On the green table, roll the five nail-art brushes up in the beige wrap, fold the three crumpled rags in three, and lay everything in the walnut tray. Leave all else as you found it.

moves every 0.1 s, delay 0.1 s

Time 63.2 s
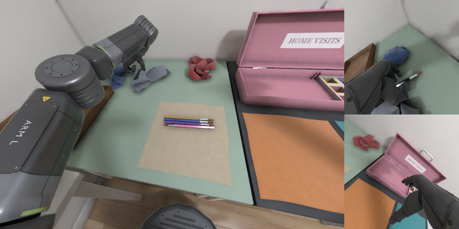C552 R597536294500600500518500598096t515488623i521606624m504606625r487607622l472604602e631531217 L448582387501599512599501490010t518471606i518435608m506456574r490460566l479461560e441537305 E512532

L499508498
L499507498
L499505498
hold
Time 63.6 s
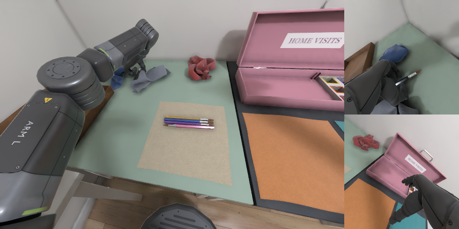C552 R597536294500600500518500598096t515488623i521606624m504606625r487607622l472604602e631531217 L448585387501599512599501489010t518471606i518435608m506456574r490460566l479461560e441538305 E512532

hold
Li499500500
hold
Lt499495500i500505500
Lt500495500
Li501505500
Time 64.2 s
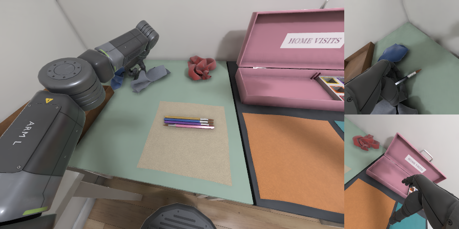C552 R597536295500600500518500598096t515488623i521606624m504606625r487607622l472604602e631531217 L448585387501599512599501490007t517469606i518437608m506456574r490460566l479461560e441539305 E512532

Li501505500
Lt500499500i501505500
Lt500498500i500505500
Lt500497500i500502500
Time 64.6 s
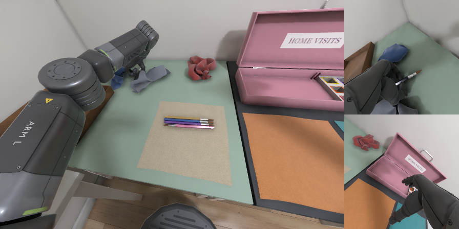C552 R597536295500600500518500598096t515488623i521606624m504606625r487607622l472604602e631531218 L448585387501599512599501490000t518465606i519444608m506456574r490460566l479461560e441539305 E512532

Lt500498498i500503498m500500499r500500499l500499499
Lm500500498r500500498l500499498
Lt500497498i501505498r500500497
Li501504499m500500498l500500498
hold
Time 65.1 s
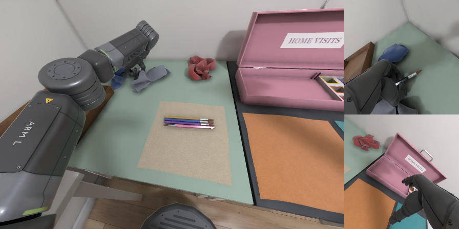C552 R597536295500600500518500598096t515488623i521606624m504606625r487607622l472604602e631531217 L448585387501599512599501490000t518465606i519445608m506456571r490460563l479460557e441539305 E512532

hold
L499496499
L499492499
L499489499
L499488498t500496499i500504498m500500499r500499499
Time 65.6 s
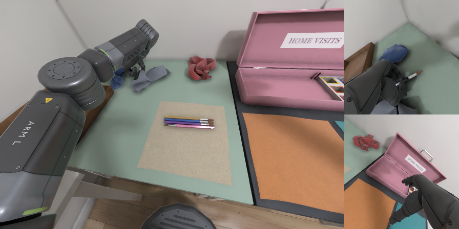C552 R597536294500600500518500598096t515488623i521606624m504606625r487607622l472604602e631531217 L448584387501599512599501490000t517465606i519445608m506456571r490460563l478461557e441538305 E512532

L499488498t501495498i501505497
L499488499t501494498i501506497m500500499l500500499
L499489499m500500499r500500499
L499490498t501493497i501507496m500500498
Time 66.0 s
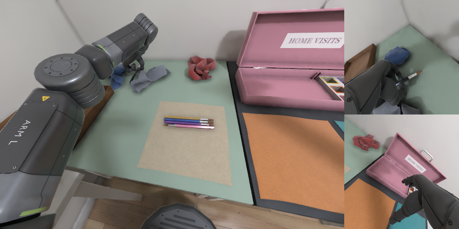C552 R597536294500600500518500598096t515488623i521606624m504606625r487607622l472604602e631531217 L448580387501599512599501489000t518464606i519445608m506456570r490459562l478461556e442536305 E512532

L498493498t501492497i501508496r499500498l501499499
hold
Lt501491496i502509495m500500499l500499499
hold
